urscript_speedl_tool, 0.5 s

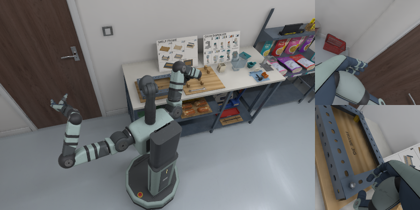R 233 1159 1189, 0 100 -1, -70 1 71, 13, tips 14 22 90, 14 58 92, 6 36 63, -8 34 55. L -568 899 778, -24 5 97, 91 -34 24, 81, tips 13 10 103, 18 -89 104, 3 -89 105, -11 -90 102. Base. Camera 2081, 3 77 64, 100 -4 0

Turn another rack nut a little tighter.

speedl(in_tool([0.009, 0.011, 0.032, 0.00, 0.00, -0.01]), a=5) # right
rq_move(214) # right
set_thumb([0.000, 0.000, 0.000]) # right
set_index([0.000, -0.002, 0.000]) # right
set_middle([0.000, 0.000, 0.000]) # right
set_ring([0.000, 0.000, 0.000]) # right
speedl(in_tool([0.000, 0.001, -0.001, 0.00, 0.00, 0.00]), a=5) # left
rq_move(0) # left
set_thumb([0.000, 0.000, 0.000]) # left
set_index([0.000, 0.000, 0.000]) # left
set_middle([0.000, 0.000, 0.000]) # left
set_ring([0.000, 0.000, 0.000]) # left
set_base([0.000, 0.000, 0.000])
